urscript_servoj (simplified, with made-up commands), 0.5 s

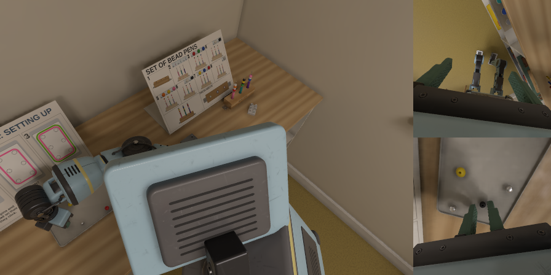R joints 112 21 -72 67 -106 98 -33, 640 -154 809, 0 0 -100, -97 23 0, 21. L joints 152 38 -78 124 126 -100 92, 340 135 1044, 0 0 -100, 0 -100 0, 110. Torso joints 308. Base. Camera 217 66 1741, -4 -55 -83, -100 -5 8
right: servoj([1.9472, 0.3602, -1.2619, 1.1657, -1.8480, 1.7036, -0.5820])
right: rq_move(206)
left: servoj([2.6468, 0.6676, -1.3586, 2.1645, 2.1917, -1.7539, 1.5992])
left: rq_move(0)
set_torso([0.308])
set_base([0.000, 0.000, 0.0000])

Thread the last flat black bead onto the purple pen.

right: servoj([1.9306, 0.3581, -1.2696, 1.1604, -1.8572, 1.6834, -0.5849])
right: rq_move(255)
